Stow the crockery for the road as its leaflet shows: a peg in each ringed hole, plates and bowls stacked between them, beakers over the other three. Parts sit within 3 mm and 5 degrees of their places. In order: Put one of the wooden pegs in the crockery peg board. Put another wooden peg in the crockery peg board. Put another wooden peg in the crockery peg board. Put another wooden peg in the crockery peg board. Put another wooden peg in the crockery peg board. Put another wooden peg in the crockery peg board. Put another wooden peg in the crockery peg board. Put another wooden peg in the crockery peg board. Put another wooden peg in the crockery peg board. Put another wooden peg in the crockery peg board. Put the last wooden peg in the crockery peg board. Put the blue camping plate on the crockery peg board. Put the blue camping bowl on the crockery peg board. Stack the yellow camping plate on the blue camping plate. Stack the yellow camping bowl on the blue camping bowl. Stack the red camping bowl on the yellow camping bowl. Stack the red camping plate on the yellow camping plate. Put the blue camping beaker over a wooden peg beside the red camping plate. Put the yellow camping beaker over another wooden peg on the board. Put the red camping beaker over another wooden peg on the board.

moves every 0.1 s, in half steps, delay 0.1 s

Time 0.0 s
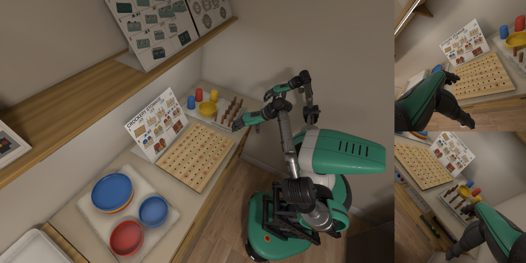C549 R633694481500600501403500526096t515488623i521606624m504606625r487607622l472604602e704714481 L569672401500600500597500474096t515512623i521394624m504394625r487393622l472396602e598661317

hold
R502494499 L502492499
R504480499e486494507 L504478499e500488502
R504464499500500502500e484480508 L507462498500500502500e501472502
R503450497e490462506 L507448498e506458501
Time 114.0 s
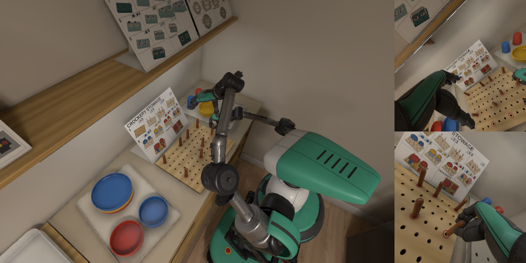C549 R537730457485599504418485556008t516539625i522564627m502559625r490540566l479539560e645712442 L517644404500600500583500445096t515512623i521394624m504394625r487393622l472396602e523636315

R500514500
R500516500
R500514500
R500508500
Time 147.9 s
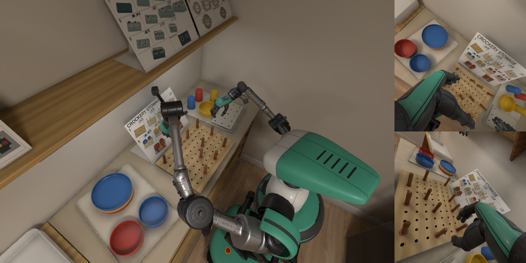C549 R542705459487599496405487472040t515519624i523574625m506574625r490540566l478539560e635707446 L481652390538556573561425526096t515512623i521394624m504394625r487393622l472396602e503653295

L412548423509416430500
L413554415507416428500
L418558406506414425500
L425562400502414422500
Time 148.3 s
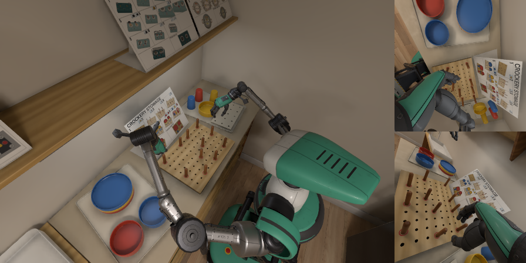C549 R542705459487599496405487472040t515519624i523574625m506574625r490540566l478539560e635707446 L461662375510536593495407537096t515512623i521394624m504394625r487393622l472396602e498663281

L433564393500416422500
L442564389498418421500
L453564388496420421500
L463562388494422422500
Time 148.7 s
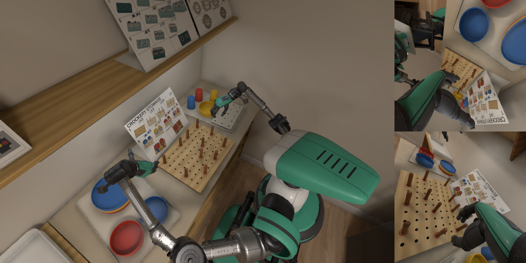C549 R542705459487599496405487472040t515519624i523574625m506574625r490540566l478539560e635707446 L445675353474540588430430511096t515512623i521394624m504394625r487393622l472396602e498672267

L471558388494424422500e516538442
L482552389495428425500
L489548392497432427500
L496540398496436429500
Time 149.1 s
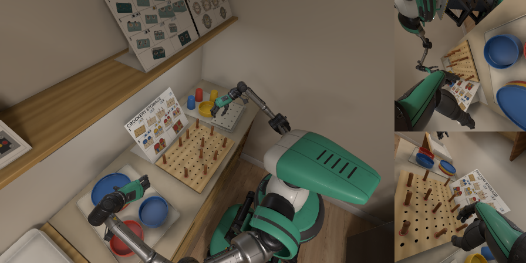C549 R542705459487599496405487472040t515519624i523574625m506574625r490540566l478539560e635706446 L439688329460563566409478465096t515512623i521394624m504394625r487393622l472396602e502679254

L503534404496440433500
L505526411497446437500
L508520417498450440500
L510516424499454444500
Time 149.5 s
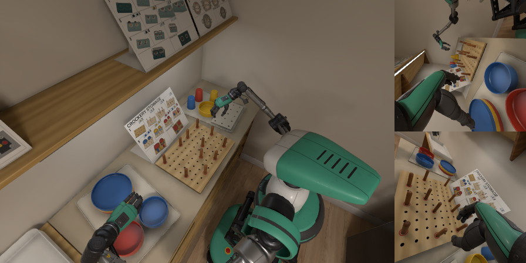C549 R542705459487599496405487472040t515519624i523574625m506574625r490540566l478539560e635706446 L439696308471582549432518429096t515512623i521394624m504394625r487393622l472396602e508682242

L512512433500458451500
L512508441500464457500
L510504451501468463500
L508502459500472467500
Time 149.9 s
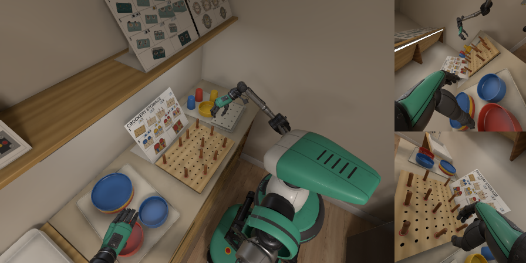C549 R542705459487599496405487472040t515519624i523574625m506574625r490540566l478539560e635706446 L442700293489590542467537413096t515512623i521394624m504394625r487393622l472396602e514683235

L508500465500478473500
L507500473501484480500
L504500482501490486500
L502500490500494492500
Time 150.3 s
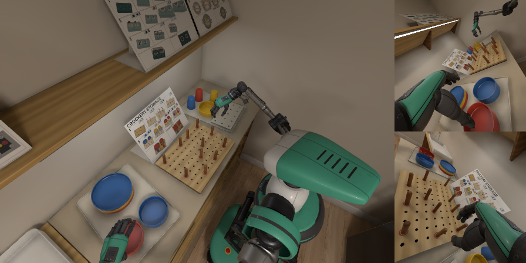C549 R542705459487599496405487472040t515519624i523574625m506574625r490540566l478539560e635706446 L444700285501591542490542410096t515512623i521394624m504394625r487393622l472396602e518683231

hold
hold
L502498500
hold
L500498502t500498501i500502501m500503500r500503500l500502501
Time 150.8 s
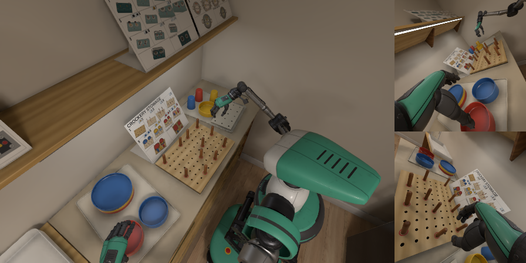C549 R542705459487599496405487472040t515519624i523574625m506574625r490540566l478539560e635706446 L444700284503591542494542409096t515512623i521394624m504394625r487393622l472396602e518683231

L490504514502496500500t500492501i500508501m500508500r500508500l500506503
L483510527502490500500t500489501i500511501m500512500r500512500l500508504
L479518534502488500500t500488500i500513500m500512500r500512500
L477522536501488502500t500488500i500511500m500512500r500512500l500504502
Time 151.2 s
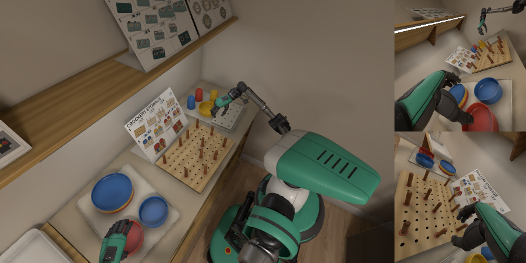C549 R542705459487599496405487472040t515519624i523574625m506574625r490540566l478539560e635706446 L442701288501590543498543410084t515503624i521404626m504403625r488403622l472402606e518683231

L477524536501488502500t500487500i500512500m500512500r500512500l501507503
L477524536502488500500t500486500i500512500m500512500r500512500l501512503
L477526538502488500500t500487500i500512500m500512500r500512500l501516502
L477526538502486500500t500489500i500512500m500512500r500512500l500513500
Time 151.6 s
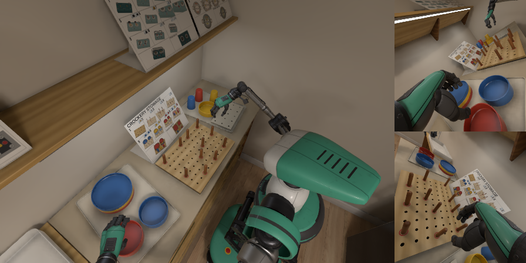C549 R542705459487599496405487472040t515519624i523574625m506574625r490540566l478539560e635706446 L437706296497590544506544410053t515487624i521419625m504418625r488418622l473413609e516684233

L479524536503486503500t500491500i500505500m500507500r500505500l500510500
L479524536503488503500t500498500i500505500m500505500r500505500l500504500
L477524536502488500500t500498500m500503500r500503500l500504500
L477526536502486500500m500501500
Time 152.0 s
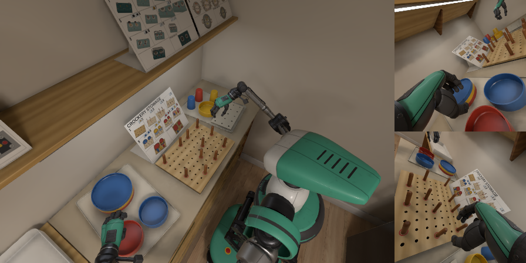C549 R543705459487599496405487472040t515519624i523574625m506574625r490540566l478539560e635706446 L432712304492589545513546412035t515478624i521428626m504428625r488427622l473425609e515686234

L477526536501486502500t501489498i500507499m500503499
L477524538501488502500t500499500i500501500m500501500l500501500
L477524538502488500500t500492498i500504499m500503499
L477524538504488501500t499504501i500497500m500500501
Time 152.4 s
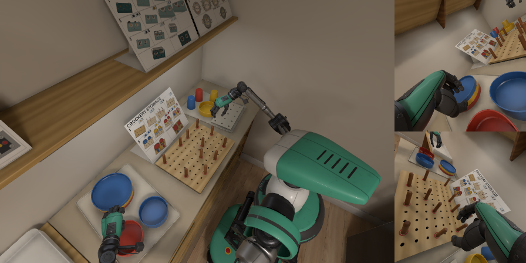C549 R542705459487599496405487472040t515519624i523574625m506574625r490540566l478539560e635706446 L426717311488588545522547414027t516473624i521433625m504430625r488429622l473427609e512687237

L477524536503486503500
L479524536501486502500
L479524536501488502500
L479524538502488500500
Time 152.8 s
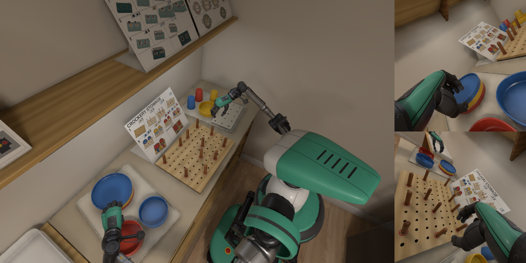C549 R542705459487599496405487472040t515519624i523574625m506574625r490540566l478539560e635706446 L421723319483588545529548417030t515476624i521430625m504430626r488429622l473427609e510689241

L477526536502488500500
L477526536502488500500
L482530531501490502500
L487532521501492502500
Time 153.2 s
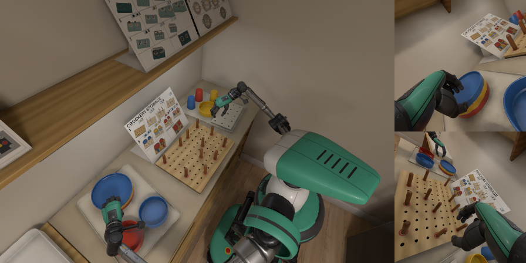C549 R542705459487599496405487472040t515519624i523574625m506574625r490540566l478539560e635706446 L416728327480587545536550421031t515476624i521430625m504430626r488429622l473427609e506691246

L493520511
hold
hold
hold
hold
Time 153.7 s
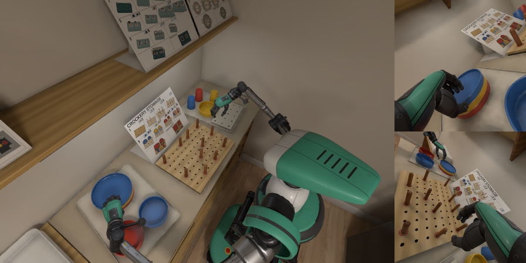C549 R542705459487599496405487472040t515519624i523574625m506574625r490540566l478539560e635706446 L415732329478586545538550422031t515476624i521430625m504430626r488429622l473427609e505693248

L498512508500498500500t500497500i500502500m500504499r500503500l500503500
L495522513t500495500i500504500m500506499r500505500l500505500
L498530510t500495500r500505500l500505500
L498528501t500495500i500504500m500505500r500505500l500505500
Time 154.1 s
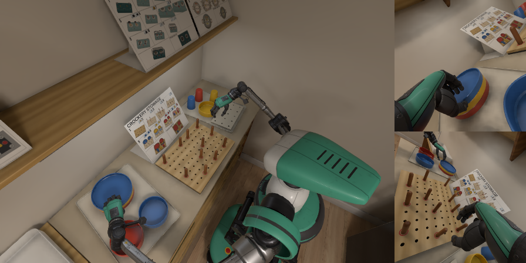C549 R542705459487599496405487472040t515519624i523574625m506574625r490540566l478539560e635706446 L414735331478586545538550423024t515473624i521433625m504435625r488433622l473431609e505694249

L500522500t500496500i500504500m500504500r500505500l500505500
L500512500t500496500i500504500m500504500r500505500l500505500
L500506500t500496500i500504500m500505500r500505500l500505500
Lt500496500i500504500m500504500r500505500l500505500
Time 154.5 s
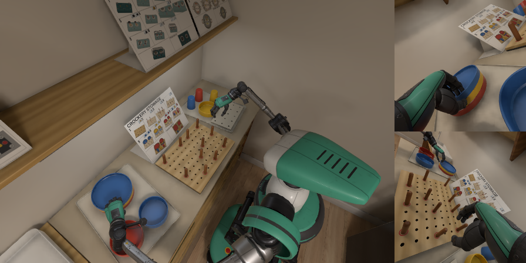C549 R542705459487599496405487472040t515519624i523574625m506574625r490540566l478539560e635706446 L414739331478586545538550423014t515468624i521438625m504440625r488439622l472437609e504696250

Lt500495500i500504500m500504500r500505500l500505500
Lt500495500i500504500m500505500r500505500l500505500
Lt500500499i500504500r500505500l500505500
Lt500501499i500504500m500505500r500505500l500505500
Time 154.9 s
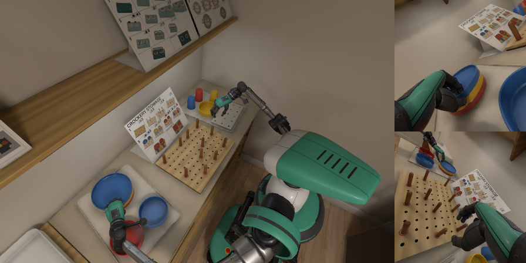C549 R542705459487599496405487472040t515519624i523574625m506574625r490540566l478539560e635706446 L414739331477586545538550423005t515464625i521442625m504445625r488445622l472443609e504696250

Lt500491497i500503498m500501499l500503500
L500498498t502476492i499510496m500503498r500502500
L500492498t504464483i499516493m500506496r501505498
L500482500t505463480i499518491m501508495r501506497
L500470500t504466481i499520491m501510495r501508496l501502499
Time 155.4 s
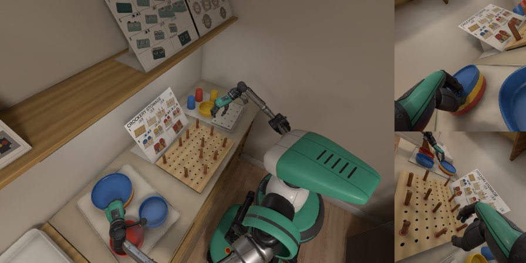C549 R542705459487599496405487472040t515519624i523574625m506574625r490540566l478539560e635706446 L414739331477587545538550422000t516460624i521443625m504447625r487447623l472446610e505696250

L502464500l500501500
L502472500t503467482i498521490r501508496
Li499522490
hold
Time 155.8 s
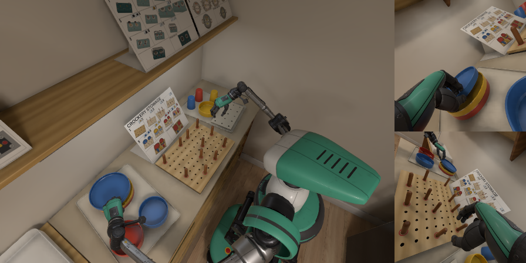C549 R542705459487599496405487472040t515519624i523574625m506574625r490540566l478539560e635706446 L414733331478587544539550422000t517459623i521442625m504448624r487448622l472447609e505694249

hold
Lt501469483i503523489r501505498
hold
L502496500t499469483i503524489r500501500
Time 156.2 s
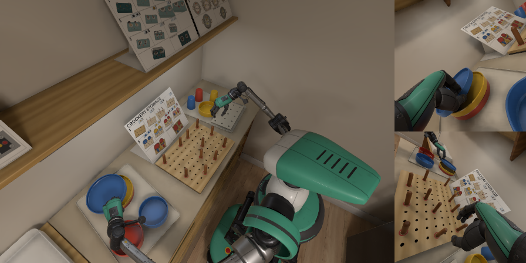C549 R542705459487599496405487472040t515519624i523574625m506574625r490540566l478539560e635706446 L414733331478587544539550422000t518458623i516442625m504449624r488452620l472447609e505694249

L502494500
hold
Lt497469483i498522490
Lr501506497
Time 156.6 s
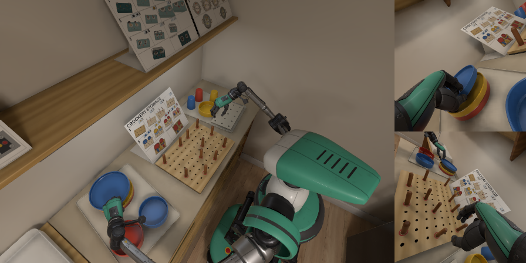C549 R542705459487599496405487472040t515519624i523574625m506574625r490540566l478539560e635706446 L414733331478587544539550422000t519458623i522443625m504448624r487448622l472447609e505694249

Lt499470483
Lt498469483r502507497
Lt496468483
Lt494468482
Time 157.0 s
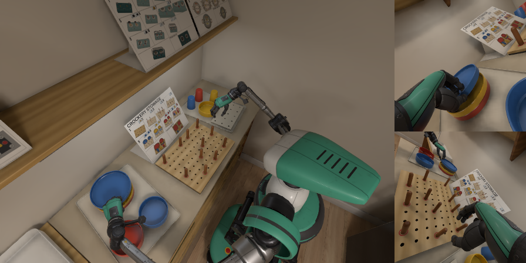C549 R542705459487599496405487472040t515519624i523574625m506574625r490540566l478539560e635706446 L414733331478587544539550422000t520459623i525444625m504448625r487448622l472447609e505694249

Lt493467482i495521489
hold
hold
hold
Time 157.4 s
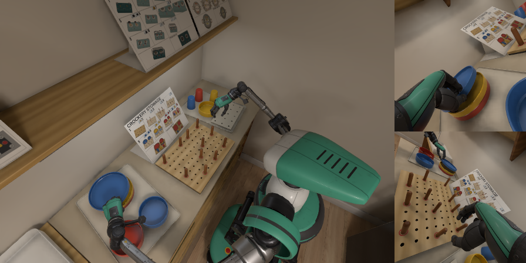C549 R542705459487599496405487472040t515519624i523574625m506574625r490540566l478539560e635706446 L414733331478587544539550422000t519458623i519442625m504449624r488450622l472447609e505694249

Lt498469483r501504498
hold
Lt496469483
Lt495469483
Lt494468482
L504492501501502502500t493468482
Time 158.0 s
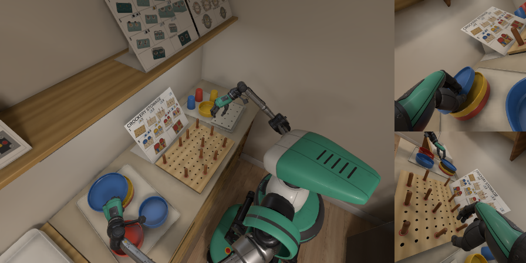C549 R542705459487599496405487472040t515519624i523574625m506574625r490540566l478539560e635706446 L414733331478587544539550422000t519458623i518442625m504449624r489450622l472447609e505694249

L519468509501504502500
L538446521501510504500
L565450536502520507500
L587470550502530507500
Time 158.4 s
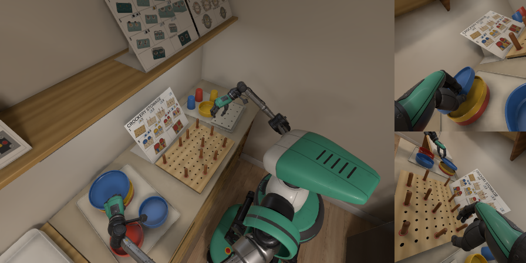C549 R542705459487599496405487472040t515519624i523574625m506574625r490540566l478539560e635706446 L418727333478587545535550421000t518458623i518442625m504449624r489451622l472448609e506692247

L596482556500534508500
L598484556500536508500
L598484556500536508500
L598484556500536508500
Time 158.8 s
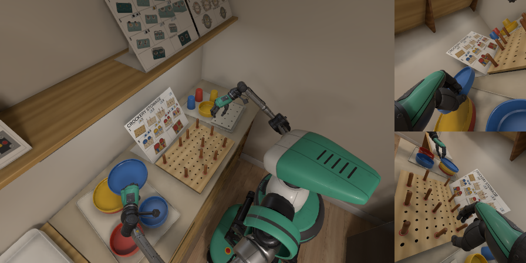C549 R542705459487599496405487472040t515519624i523574625m506574625r490540566l478539560e635706446 L437722344484586549514551415000t518458623i518442625m504449624r489450622l472448609e508691244

L598484556502536509500
L598484556502536507500
L596484556501534506500
L596482556501534506500
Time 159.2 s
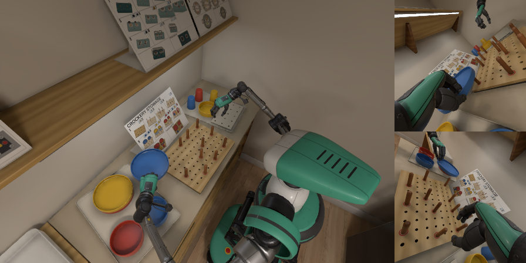C549 R542705459487599496405487472040t515519624i523574625m506574625r490540566l478539560e635706446 L458720356492585552489551415000t518458623i518442625m504449624r489450622l472448609e507691245

L598482556502536509500
L598484556502536509500
L596482556501534506500
L592486555501532506500
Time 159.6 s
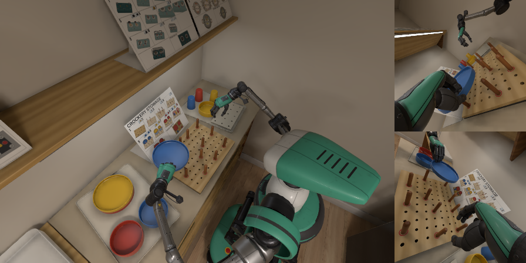C549 R542705459487599496405487472040t515519624i523574625m506574625r490540566l478539560e635706446 L478717368500585552465549420000t518458623i518442625m504449624r488450622l472448609e504691250

L572510542501524504500
L549532528501514502500
L524528512
L508510502502502500500
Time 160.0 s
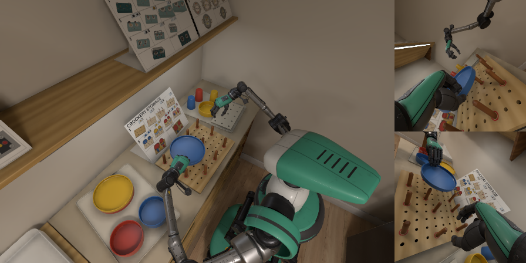C549 R542705460487599496405487472040t515519624i523574625m506574625r490540566l478539560e635706446 L494719377506586551449546427000t518457623i518442625m504448624r488450622l472448609e501693257

hold
hold
L470496505503510495500
L438494512503520488500
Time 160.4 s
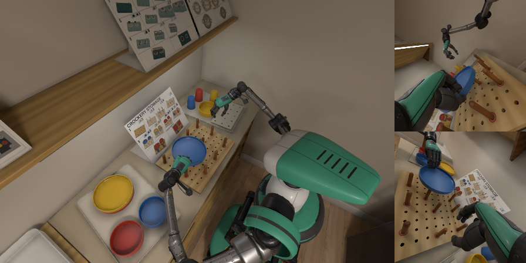C549 R542705459487599496405487472040t515519624i523574625m506574625r490540566l478539560e635706446 L495720377507586551449546428000t518457623i518442625m504448624r488449622l472448609e501694257

L429494514503522488500
L442496511502518490500
L468496505501510494500
hold
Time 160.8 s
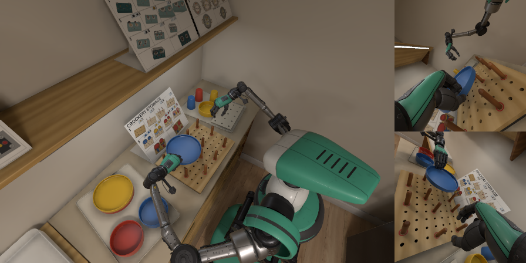C549 R542705460487599496405487472040t515519624i523574625m506574625r490540566l478539560e635706446 L482719380520584550443551436000t518457623i518442625m504448624r488449622l472448609e497696270

hold
hold
L502504500
L504514501
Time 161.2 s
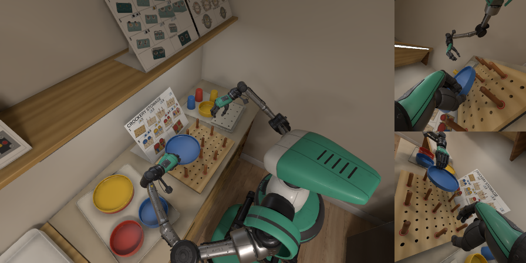C549 R543705459487599496405487472040t515519624i523574625m506574625r490540566l478539560e635706446 L481719380522584549442552437000t518457623i518442625m504448624r488449622l472448609e497696272

L504536499500500502500
L503556497
L502574499502500500500
L502582500
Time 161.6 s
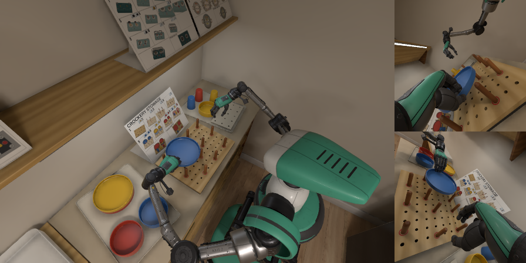C549 R542705460487599496405487472040t515519624i523574625m506574625r490540566l478539560e635706446 L482727380521585548442550436000t518457623i518442625m504448624r488449622l472448609e498699272

L502578499
L502564499
L500540498
L500518500
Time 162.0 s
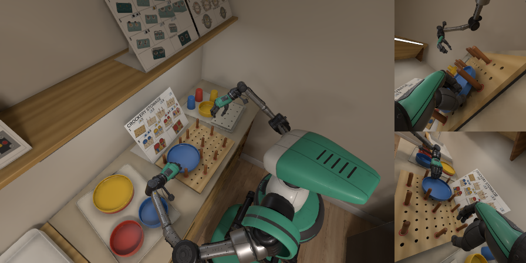C549 R542705460487599496405487472040t515519624i523574625m506574625r490540566l478539560e635706446 L482743380521585549442551437000t518457623i518442625m504448624r488449622l472448609e499705273

hold
hold
hold
L500494498
L500488498
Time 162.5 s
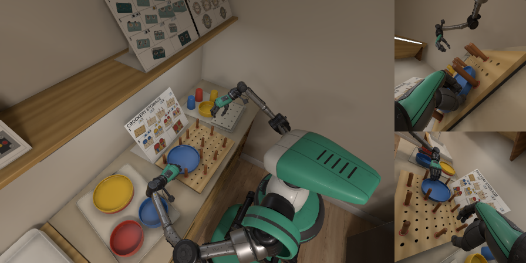C549 R542705459487599496405487472040t515519624i523574625m506574625r490540566l478539560e635706446 L482745380521585549442551437000t518457623i518442625m504448624r488449622l472448609e499706274

L498490500
L498496501
L498504501
L500508500
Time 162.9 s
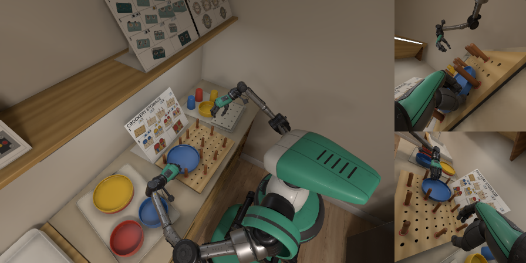C549 R542705459487599496405487472040t515519624i523574625m506574625r490540566l478539560e635706446 L482744380521585549442551437000t518457623i518442625m504448624r488449622l472448609e499706274

hold
hold
hold
Re513482505
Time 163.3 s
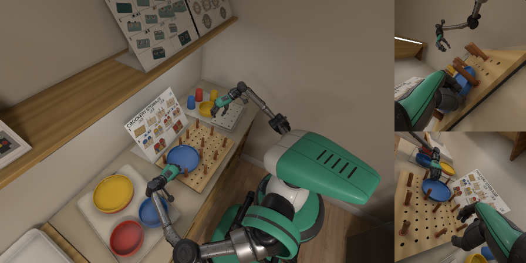C549 R542705459487599496405487472040t515519624i523574625m506574625r490540566l478539560e635706446 L481745380521585549442551437000t518457623i518442625m504448624r488449622l472448609e499706274

R500498500e529464507
Re533452508
Re530452505 Lt498469483
Re526458504
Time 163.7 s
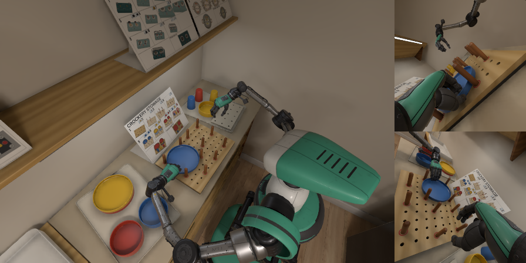C549 R542705460488599497405487472040t515519624i523574625m506574625r490540566l478539560e639700447 L481745380521585549442551437000t518457623i518442625m504448624r488449622l472448609e499706274

Re520462503 Lt497469483
Re518468500 Lt496469483
Re516466500 Lt495469482
Re515468499 Lt494468482
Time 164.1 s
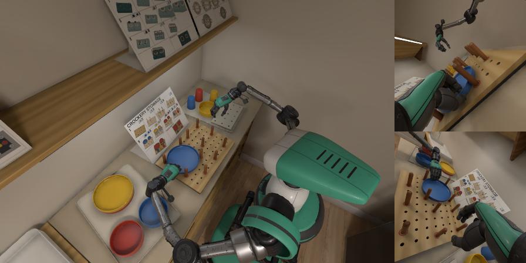C549 R542705459487599496405487472040t515519624i523574625m506574625r490540566l478539560e643692448 L481745380521585549442551437000t518457623i518442625m504448624r488450622l472448609e499706274

Re513472499 L500500500
hold
hold
hold
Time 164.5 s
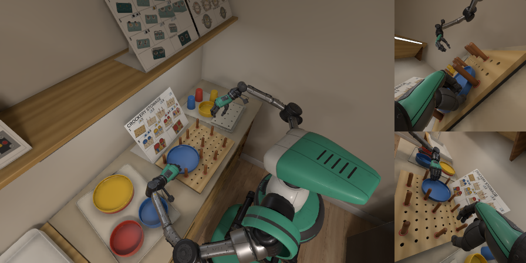C549 R542705459487599496405487472040t515519624i523574625m506574625r490540566l478539560e646687448 L481745380521585549442551437000t518457623i518442625m504448624r488450622l472448609e499706274

Ri500501500
Rt500496501i500507501m500503500r500499502
Rt500485502i499517502m499512502r500497515l501497508
Rt500475500i498526500m499523501r498515544l500503531
Rt500474498i498524498m498527500r497553553l496530547
Rm498520498r497568537l492562535
